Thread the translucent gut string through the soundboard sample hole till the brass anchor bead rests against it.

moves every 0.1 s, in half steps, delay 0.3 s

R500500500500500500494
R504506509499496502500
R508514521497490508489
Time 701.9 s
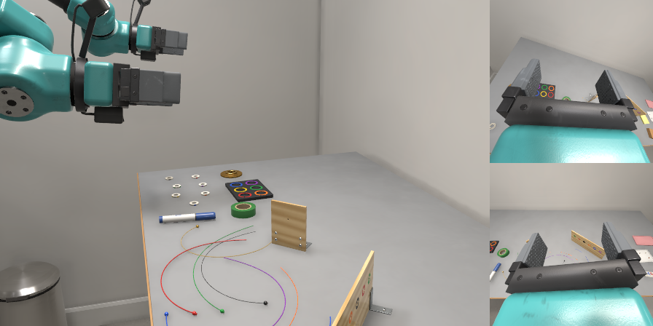C517 R477524414596513523525481405094 L463516554597515518521480404094

R514522537494484513500
R520528551492480516495
R524536560490476520500
R524538563489474521494
R524538563489472521500
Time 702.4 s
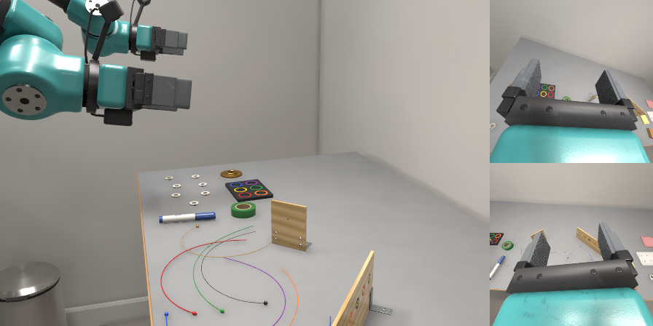C517 R479527420593520531535480408078 L463516554597515518521480404094

R525538565489472521495
R525540565487474520500
R523540564487476520494
R523538564484476521500
R525538565483474520495
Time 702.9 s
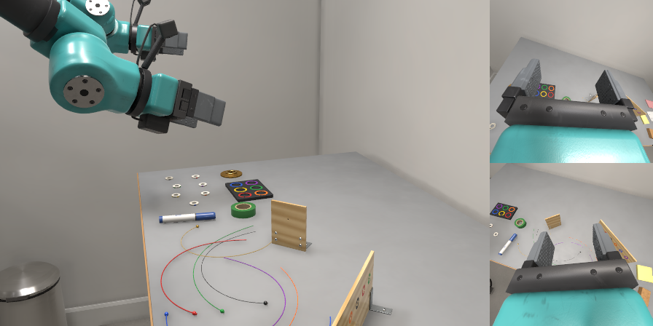C517 R486538438576542549560480423066 L463516554597515518521480404094

R527540566483476520500
R524540567483476520494
R524542567481476519500
R526542568479478518495
R527542566478480517500
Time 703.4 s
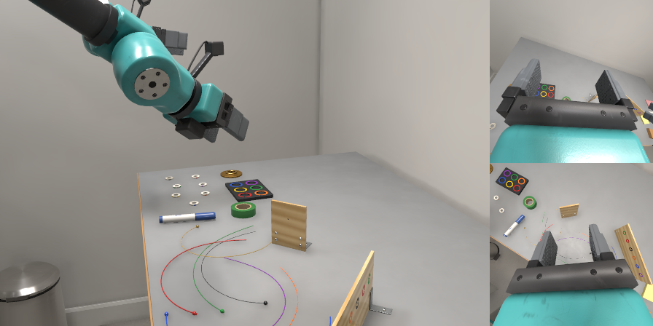C517 R493549455554563556580484442051 L463516554597515518521480404094

R528542568476480516494
R529544570475480517500
R528544568474482515495
R531546571473482513500
R531546574471484512495
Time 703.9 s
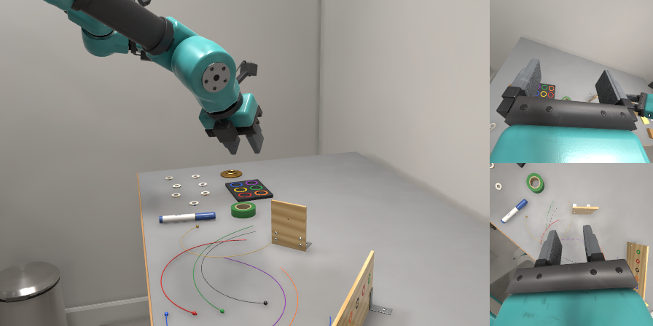C517 R501560474530582549592488463038 L463516554597515518521480404094

R533550575470486510500
R535552576469488509500
R532560565469492509500
R526570556471496508500
R521576542475500506500
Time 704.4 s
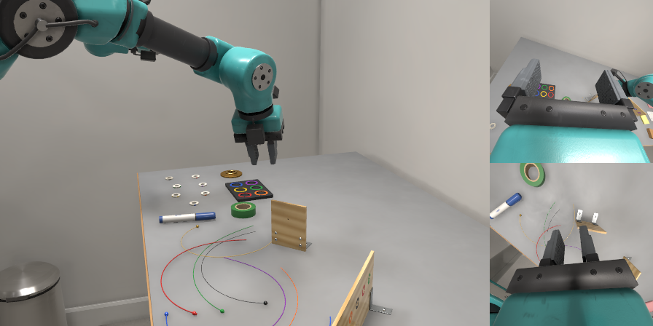C517 R510573494512595527598493481028 L463516554597515518521480404094

R513586527478502505500
R508590514482502505500
R502584504490502505500
R499572497494502506500
R498558496
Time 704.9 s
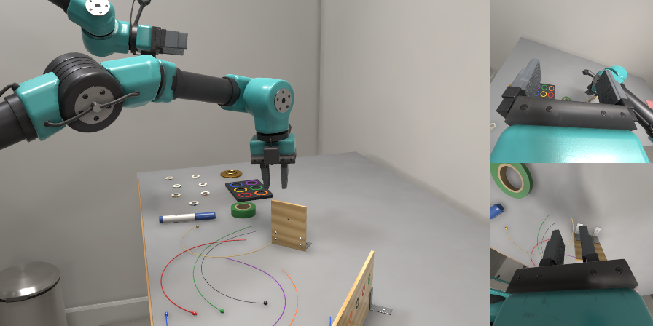C517 R516596506504600502599496484028 L463516554597515518521480404094

R499548497498500503500
R499532497
R498524499
R500508500
hold
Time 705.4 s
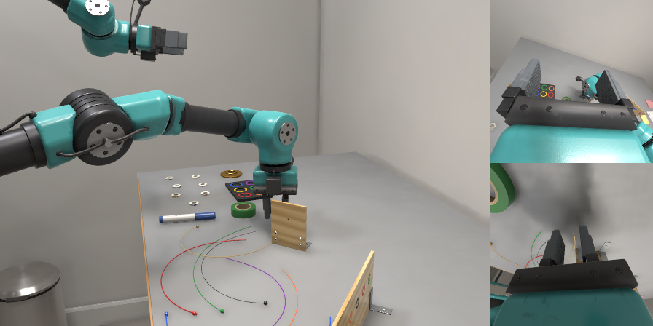C517 R515611505500600498599500484028 L463516554597515518521480404094

hold
R500500500499500502488
R501502498
R503506495500500500500
R504508493
